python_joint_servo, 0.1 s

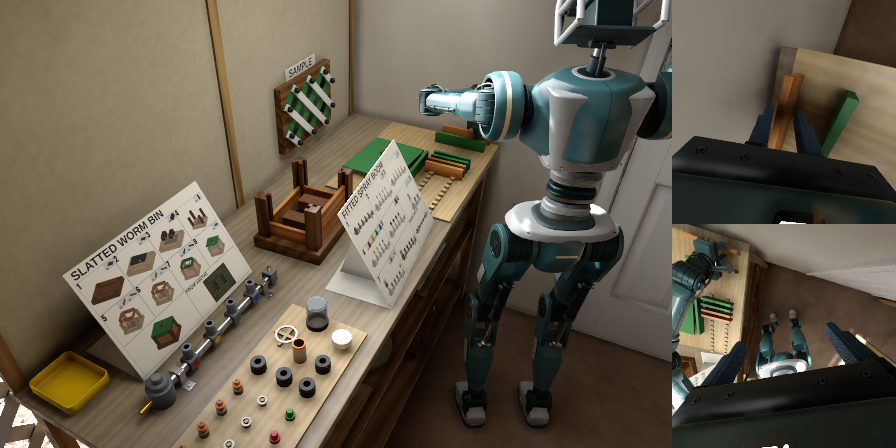R joints 143 25 -112 88 -43 96 -124, 404 -103 1332, 0 0 -100, 0 -100 0, 110. L joints 70 25 -88 70 -115 52 -69, 618 93 912, 39 -23 -89, -77 44 -45, 30. Torso joints 491. Base. Camera -1241 632 1835, 80 1 -59, 1 -100 -1
right.servo_j([2.503, 0.434, -1.958, 1.543, -0.753, 1.678, -2.156])
right.gripper.move(0.110)
left.servo_j([1.217, 0.429, -1.535, 1.220, -2.000, 0.909, -1.207])
left.gripper.move(0.030)
torso.move(0.491)
base.move(0.000, 0.000, 0.000)

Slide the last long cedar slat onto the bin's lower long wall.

left.servo_j([1.197, 0.391, -1.538, 1.148, -1.997, 0.879, -1.237])
